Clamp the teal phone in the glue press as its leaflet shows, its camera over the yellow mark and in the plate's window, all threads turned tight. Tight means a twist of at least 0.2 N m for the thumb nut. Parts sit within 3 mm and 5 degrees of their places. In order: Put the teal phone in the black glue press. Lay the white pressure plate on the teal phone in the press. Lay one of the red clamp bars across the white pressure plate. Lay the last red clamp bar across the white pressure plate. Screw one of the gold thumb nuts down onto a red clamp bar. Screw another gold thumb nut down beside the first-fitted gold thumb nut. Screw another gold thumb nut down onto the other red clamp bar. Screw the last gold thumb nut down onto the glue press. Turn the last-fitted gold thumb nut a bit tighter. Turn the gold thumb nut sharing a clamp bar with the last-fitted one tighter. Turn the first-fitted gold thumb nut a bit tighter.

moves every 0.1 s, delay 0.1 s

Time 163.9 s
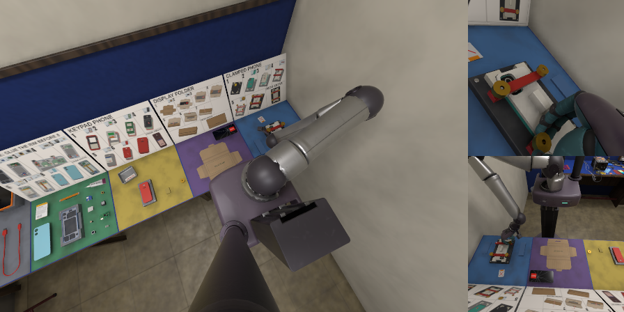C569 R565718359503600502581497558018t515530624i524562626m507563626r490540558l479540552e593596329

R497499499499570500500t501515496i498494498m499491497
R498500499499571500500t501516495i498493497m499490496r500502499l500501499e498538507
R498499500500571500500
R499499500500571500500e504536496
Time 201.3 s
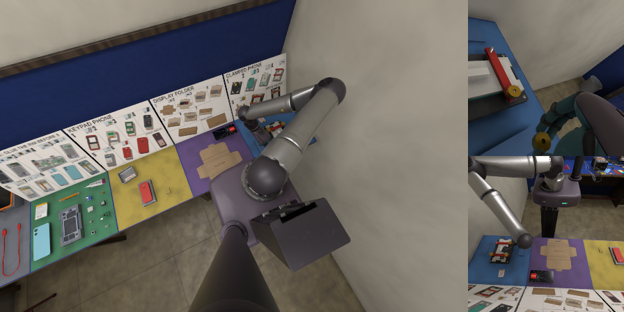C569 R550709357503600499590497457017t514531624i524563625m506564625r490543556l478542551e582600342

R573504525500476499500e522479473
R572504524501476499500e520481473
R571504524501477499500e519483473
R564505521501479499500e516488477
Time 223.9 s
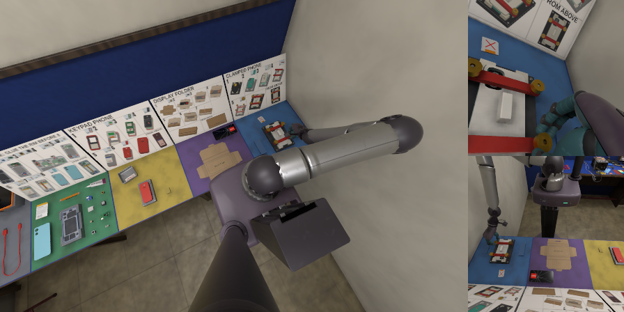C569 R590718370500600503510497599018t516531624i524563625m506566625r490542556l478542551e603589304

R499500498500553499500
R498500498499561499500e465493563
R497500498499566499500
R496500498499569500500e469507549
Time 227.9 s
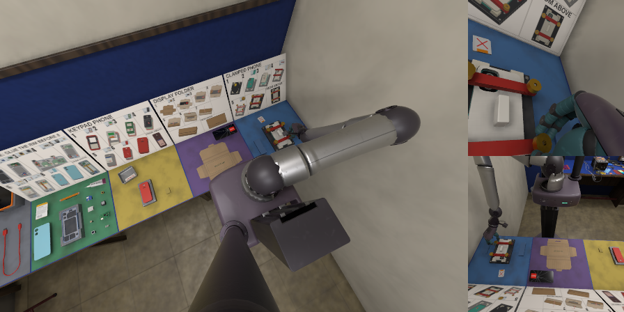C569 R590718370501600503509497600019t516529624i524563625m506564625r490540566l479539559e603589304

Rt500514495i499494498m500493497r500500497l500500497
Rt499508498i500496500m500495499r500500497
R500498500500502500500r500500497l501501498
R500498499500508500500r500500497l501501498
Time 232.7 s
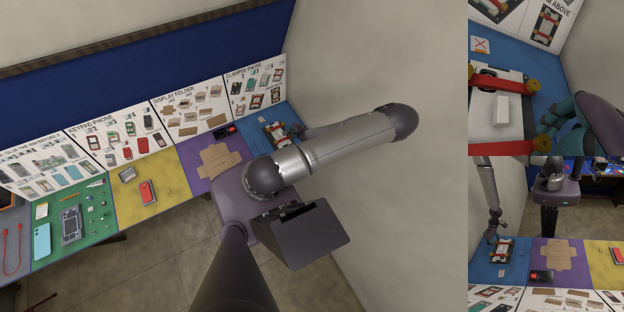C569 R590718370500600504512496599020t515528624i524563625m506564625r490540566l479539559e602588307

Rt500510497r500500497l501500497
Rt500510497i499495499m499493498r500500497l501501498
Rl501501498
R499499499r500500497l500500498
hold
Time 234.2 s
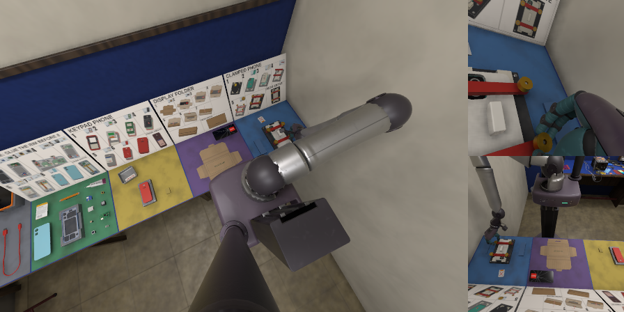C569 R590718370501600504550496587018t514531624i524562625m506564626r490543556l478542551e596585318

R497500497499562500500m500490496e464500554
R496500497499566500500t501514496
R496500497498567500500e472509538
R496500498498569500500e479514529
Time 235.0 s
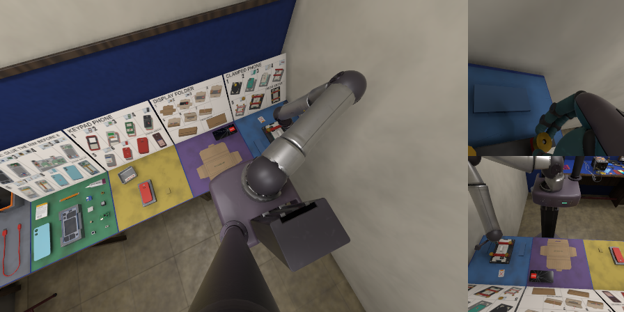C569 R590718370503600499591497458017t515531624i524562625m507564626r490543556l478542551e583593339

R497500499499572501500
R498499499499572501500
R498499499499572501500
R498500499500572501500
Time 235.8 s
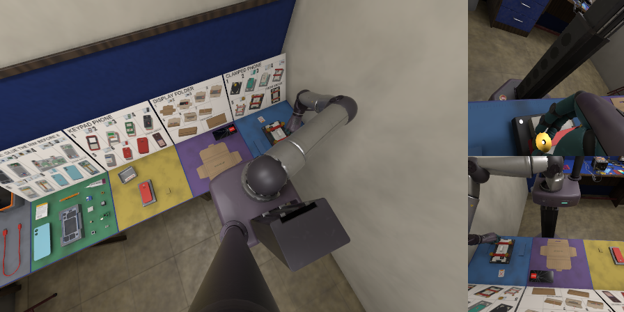C569 R590718370499600496456496410018t515529624i524562625m506563626r490543556l478542551e591612333

R497499500501491501500t500499500i500502500m500502500
R496500500501464500500t500498500i501504500m500504500
R497500500501446500500t499496500i501505500m500506500
R497499500500435500500t499491500i500511500m500510500r500498504l501498503
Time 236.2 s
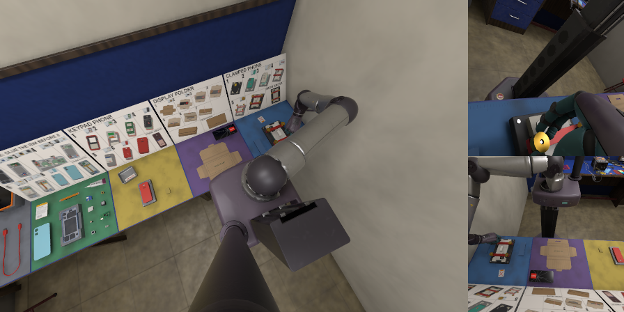C569 R589719370499600497485497401025t515526624i525566625m506567625r490543556l478542551e589609335

R498499500500432500500t500493500i499509500m500507500r500499503l500499503
R498499499500431500500t500496500i499505500r500498507l500499504
R498499498500431500500m500501500l500499502
R497499498500431500500r500500504l500500502e492469502
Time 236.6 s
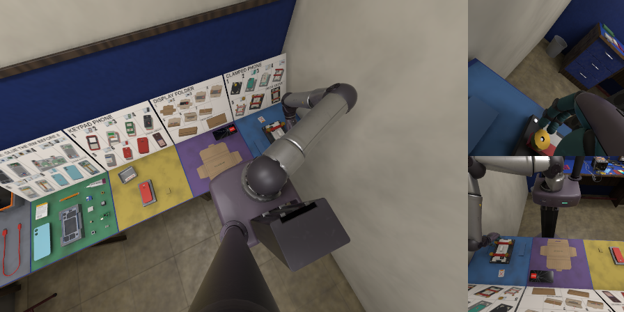C569 R589719370501600497560497420039t515519624i524574625m506574625r490540563l478540555e584599339

R497499497500432500500r500500502l501498503
R497499497501432500500r500500502
R498499497501432500500l501499503e498472493
R498499497501432500500
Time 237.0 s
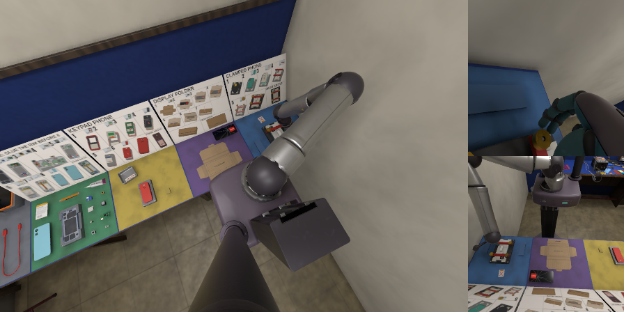C569 R589719370503600499599497488040t515519624i524574625m506574625r490540565l479538558e582590339

R499499496500432500500e512482480
R500499495500434500500e521487471
R502499494500435500500t495501500e530493461
R504500494501439500500t490500500e534497454
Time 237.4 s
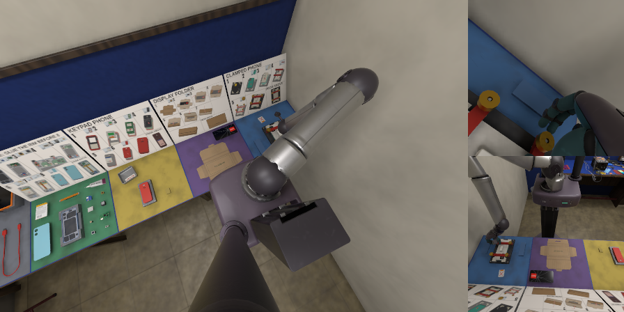C569 R589719370503600501579497561038t520521624i524574625m506574625r490541566l479539559e587584331

R503499497501442500500t493504500i500495500m500495500e536501448
R502500499501453500500t499512500i500488500m500488500
R501499500501465501500t501512500i500488500m500488500
R501499500501480501500t501503500i500497500m500497500
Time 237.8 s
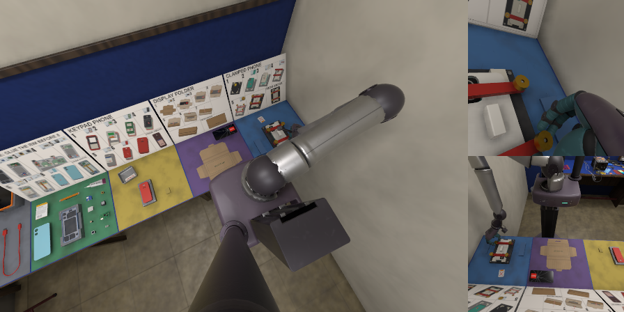C569 R589719370502600503532497595021t515530625i524565626m506566626r490541566l479539559e597585316

R500500500501490501500t501501499i499501499m500500498r500500499l500500499
Rt501508497i499498498m500497497r500500497l500500498
Rt501513496i499494498m500494497l501500497
R500499500t501511496r500500497
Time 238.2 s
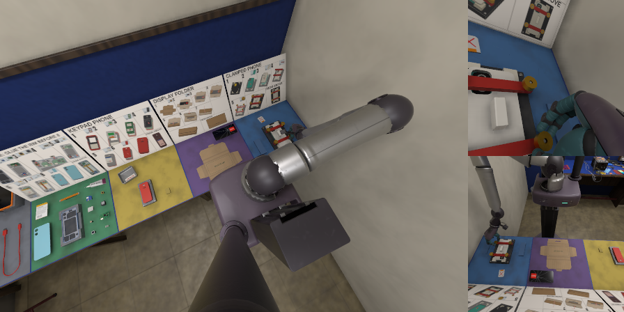C569 R589719370501600503523497597019t515532624i524565625m506566625r490541563l479539557e599586312

Rt501510497i499493499m500492498r500500497l501501497
R500499500500504500500t500508498i499495499m500493498
R500499499500511500500r499500497l500500498
R500499499500523499500m500494498l500500498
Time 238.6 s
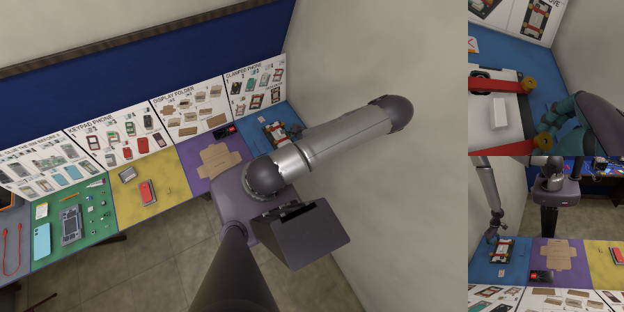C569 R590719370501600503527497596019t515531624i523564625m507565625r490540560l479540554e599586314

R499499498500537499500r500501497l500500498
R498499498500549499500e467496550
R497499498499557500500t502510497m499494498r500501498l500501499
R497499498499562500500t503512496i499495498m499492497r499501498l500501499e465503545
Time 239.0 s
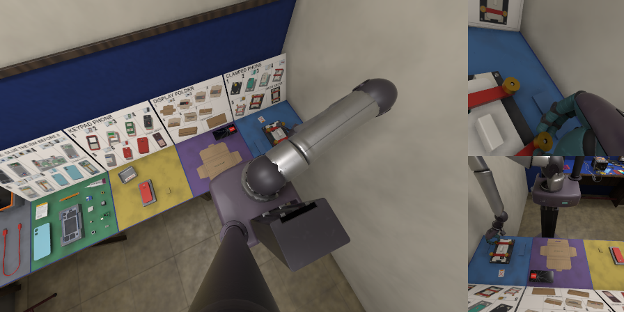C569 R590719370502600503570496572019t514531624i523564625m507566625r490541557l479540552e590584328

R497499498499564500500t502514496i499493498m499491497
R497499499499566500500r500501499l500501499e478511528
R497499499499567500500t501513496r500501499
R497499499499568501500m500492497e495523513
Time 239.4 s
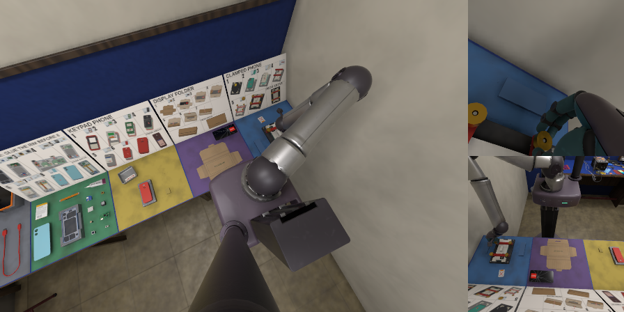C569 R590719370503600501600497504018t516532624i524565625m506565625r490542556l478541551e581587338

R497499499499568501500
R498499499499568501500
R498499498499568501500
R499499498499568501500
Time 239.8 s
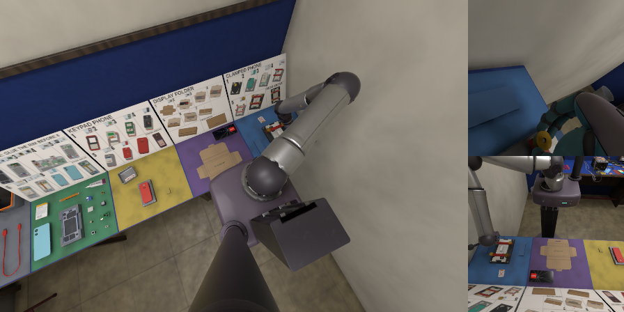C569 R590719371503600498573497432018t516532624i524565625m506565625r490543556l478541551e582596340

R499499498499569501500
R500499499499569501500
R500499498500568500500
R500499498500565500500
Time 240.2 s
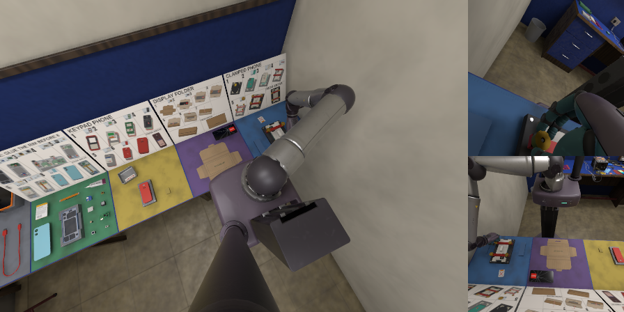C569 R590719371500600496502496400018t517531624i524565625m506564625r490543556l478541551e586606338

R499499498500555500500t498514496m500495498
R499499498500538501500t499510497i499496499m500497499
R498500498500511501500t500503499i500499500m500499500
R498499498500484500500t501499500i500502500m500502500
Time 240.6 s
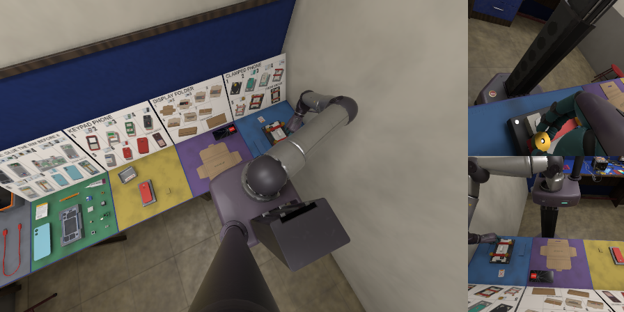C569 R590719371498600496454496411019t516529624i524564625m506563625r490543556l478541551e590611333

R498500499501459500500t501498500i500505500m500504500
R498500499501443500500t500495500i500508500m500508500r500500501l500500501
R499499499501435500500t499491499i500507500m500508500r500500503l500500503
R499499498500432500500t499493500r500497505l500499503
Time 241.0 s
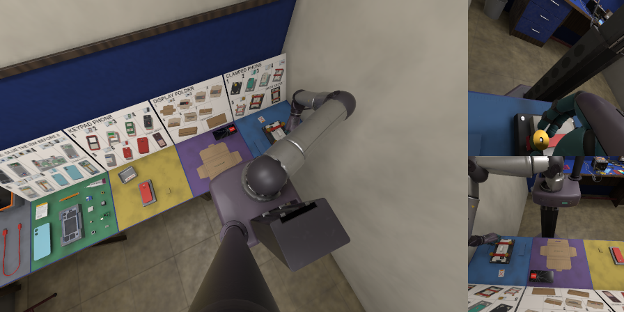C569 R589719371499600497507497400033t516523624i524572625m506571625r490542557l478541552e586606338

R499499498500432499500r500498506l501498505e487471509
R498499498500432500500r500499503l500499503
R497499498501432500500t499500500i500501500r500500502l500500503
R497499498501432500500m500501500r500500502l500500502
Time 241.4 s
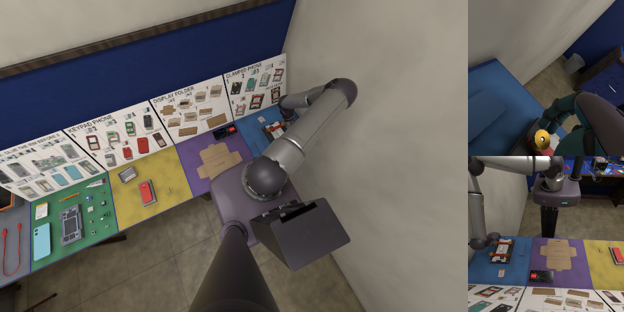C569 R589719370502600497576497435039t516519624i524573625m506573625r490540562l478540557e582596340

R497499496501432500500e493471498
R498499496500432500500r500500502l501500501e497474494
R498499496500433500500r500500502l501500501e504478488
R499499496501435500500e511484482
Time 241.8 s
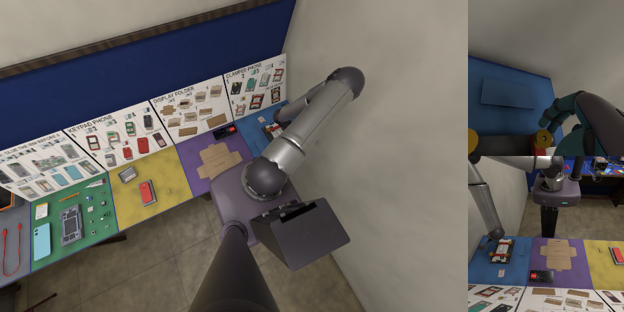C569 R589719370503600499600497509040t516519624i524574625m506574625r490540565l479540559e581587339

R500499495501436500500r500500501l500499501e521489473
R502499494500437500500e530493463
R504499494500439500500t490500500
R504499497501443500500t494505500i500495500m500495500
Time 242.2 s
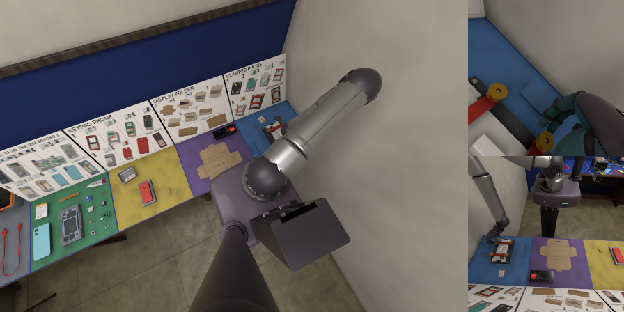C569 R589718370503600501568497574039t516520624i524574625m506574625r490540566l478539560e589583329

R502500499501454500500t499511500i500489500m500489500
R501500499501466501500t501511500i500489500m500489500
R500499499501481501500t501510500i500490500m500490500
R500499499501491501500t501500499i500502499m500501499
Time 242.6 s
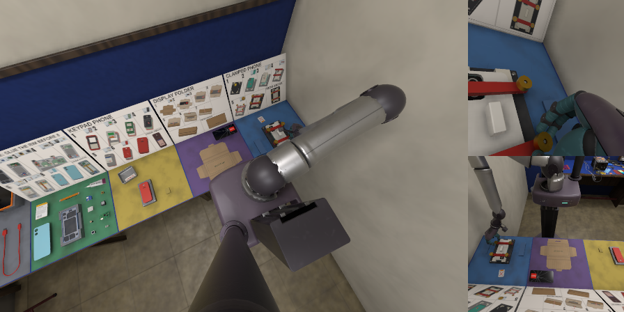C569 R590719370501600503529497596020t515530625i524564626m506565626r490540566l478539560e597584317

Rt500506497i499499498m500499497r500500498l501501498
Rt501512495i498496497m499495496r500500497
Ri499495499r500500497l501500497
Rt500509498i499495500m500493499r500500497l500500498
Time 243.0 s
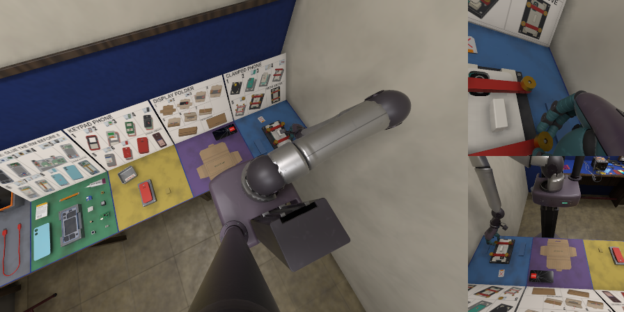C569 R589719370501600503526497596018t516532623i523565624m506566624r490540563l479539557e598585315

Rt500506499i500496500m500495499r500500497l500500498
Rr500500497l500500498
R500499500t500509498i500495499m500494498r500500497l501501498
Rl500501498
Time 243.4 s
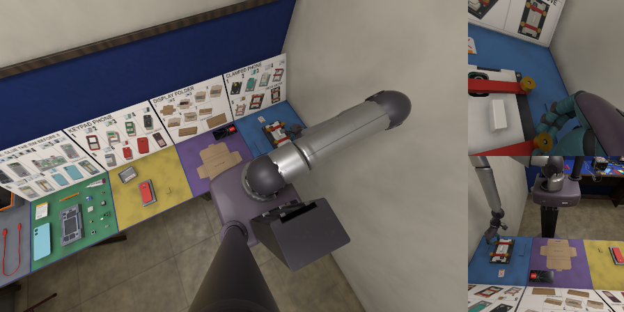C569 R590719370501600503526497596019t515531624i524564625m506565625r490540559l479540554e598585315

Rr500501497l500501498
hold
Rt499510497l500501498
hold
Rr499501499
R500499499500504500500t500516495i499493498m500492497r499502500
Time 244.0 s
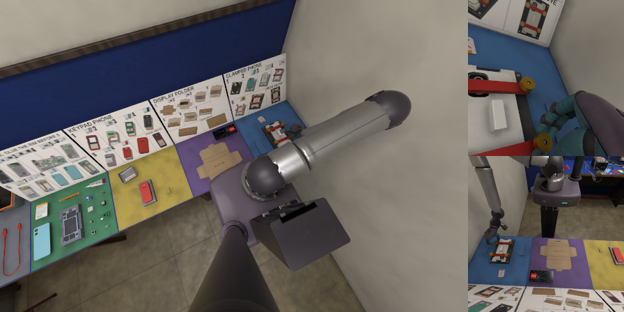C569 R590718370501600503526497596018t515530624i524563625m506565625r490541557l478542551e598585315

R500499498500510499500t500519494i498492497m500491497r500502500
R500499498500522499500m500490497r500501499
R499499498500536499500i498491498r500501499e474495540
R499499498500548500500m499489496
